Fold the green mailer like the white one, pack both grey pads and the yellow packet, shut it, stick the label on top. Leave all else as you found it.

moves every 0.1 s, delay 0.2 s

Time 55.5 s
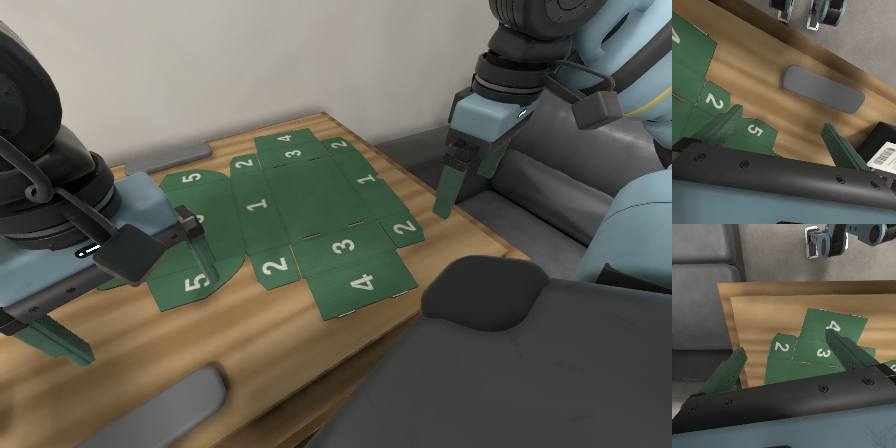C544 R545556329500600501428501430110e613538326 L456563287500600499428500430110e407518230 E456545

hold
R500497500 L500497500
R500491500e501491499 L500490500e501502502
R500483500e501483499 L501482499e501499504
R500477500e501477498 L501477500e502493503
R500477500e502477498 L500478500e502489502
R500480500501500500500e502479498 L499480500e502488501
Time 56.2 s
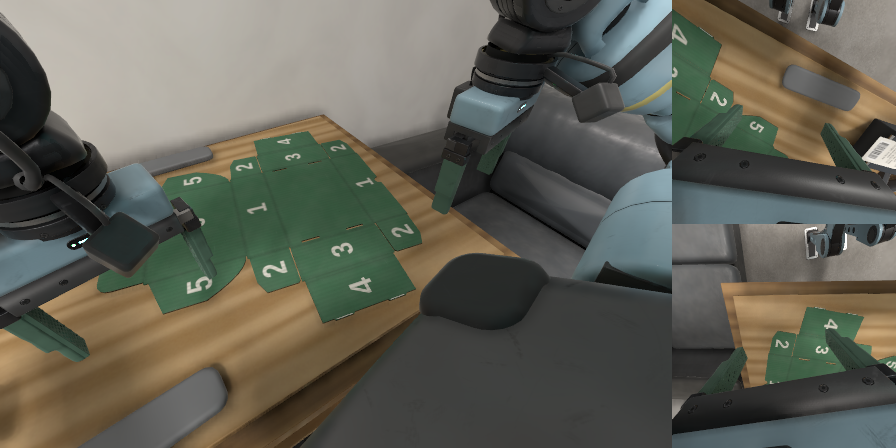C544 R544555330500600501428501430110e613537327 L456561288500600500428500430110e406522231 E456545

R500484500e502482498 L499484500500500501500e502489500
R500484499500500500500e502482498 L500484500e502488500
R500482500e502479498 L501482500e502487499
R500481500e502476497 L500481500e503486499
R499483500e503476497 L500483500e502486498
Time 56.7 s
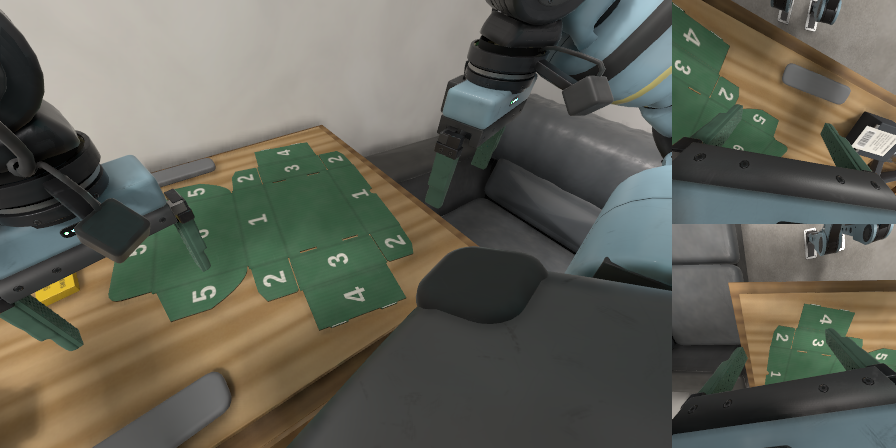C544 R543554332499600502428501430110e612534328 L454560289499600500428499430110e406525233 E456545

R499489500e503481497 L500491500500500499500e501490499
R500497500499500499500 Le501499500
R500501501
L500501500
hold
